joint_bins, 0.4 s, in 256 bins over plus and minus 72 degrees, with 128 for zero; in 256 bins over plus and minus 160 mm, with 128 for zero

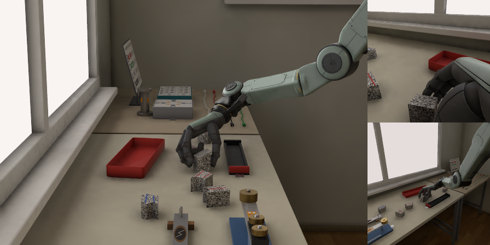R joints 51 27 47 57 -71 -50, 579 -291 30, 17 57 -80, 98 -15 10, 47, tips 19 24 149, 31 91 150, 8 90 150, -13 49 80. Torso joints 749. Base. Camera 1181 1309 544, -31 -92 -23, -95 32 1

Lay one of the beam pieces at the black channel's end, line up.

128 128 128 128 128 128 48 128 130 128 128 125 128 128 125 128 128 128 128 128 128 128 128
